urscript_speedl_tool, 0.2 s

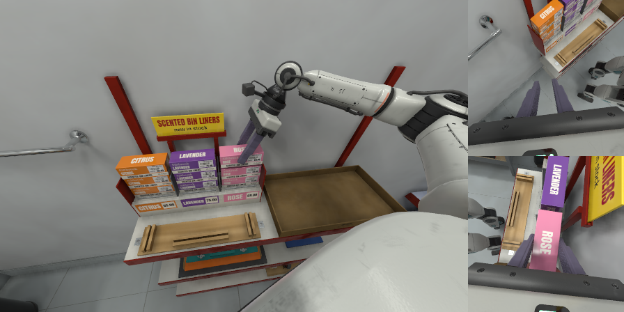R 22 337 396, -43 90 -7, -14 1 99, 53. L -449 208 98, 18 91 38, 90 0 -44, 30. Base. Head -30 41. Camera 563, 0 66 75, 100 0 0

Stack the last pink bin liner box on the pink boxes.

speedl(in_tool([-0.016, 0.012, 0.037, 0.00, 0.00, 0.00]), a=5) # right
rq_move(104) # right
speedl(in_tool([0.000, 0.000, 0.000, 0.00, 0.00, 0.00]), a=5) # left
rq_move(195) # left
set_base([0.000, 0.000, 0.00])
set_head([0.00, 0.00])
